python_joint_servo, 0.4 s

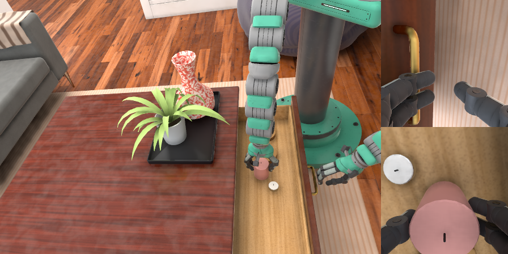R joints -47 35 5 11 5 10 89, 527 181 59, 0 0 -100, 57 -82 0, 52, tips 0 -36 145, 12 33 146, -12 33 146. L joints 48 35 4 24 -74 -13 -33, 399 378 52, 42 -39 -82, -59 56 -58, 20, tips 0 19 145, 12 -18 147, -12 -18 147. Camera 1001 681 1035, -29 -64 -71, -80 57 -19
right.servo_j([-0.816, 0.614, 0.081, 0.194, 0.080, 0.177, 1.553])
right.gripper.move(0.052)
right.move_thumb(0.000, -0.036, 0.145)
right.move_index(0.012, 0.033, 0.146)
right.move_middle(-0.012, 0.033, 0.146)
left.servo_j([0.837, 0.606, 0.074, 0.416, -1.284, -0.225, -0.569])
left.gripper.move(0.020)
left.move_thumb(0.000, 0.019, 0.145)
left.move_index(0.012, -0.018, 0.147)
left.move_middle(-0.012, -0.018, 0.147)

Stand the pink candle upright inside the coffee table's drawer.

right.servo_j([-0.813, 0.620, 0.079, 0.190, 0.084, 0.176, 1.553])
right.gripper.move(0.037)
right.move_thumb(0.000, -0.012, 0.139)
right.move_index(0.012, 0.014, 0.142)
right.move_middle(-0.012, 0.014, 0.142)
left.servo_j([0.837, 0.608, 0.070, 0.414, -1.284, -0.223, -0.556])
left.move_index(0.012, -0.019, 0.147)
